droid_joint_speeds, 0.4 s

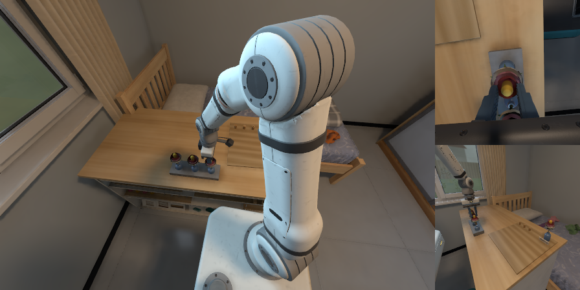R joints -41 20 127 0 34 130, 370 264 158, 1 0 -100, -100 -2 -1, 27. Torso joints 533. Base. Camera -3 163 757, 60 11 -79, 17 -98 0

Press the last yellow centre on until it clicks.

[0.01, -0.05, -0.02, 0.00, 0.07, -0.01, 0.76, 0.000, 0.000, 0.000, 0.000]
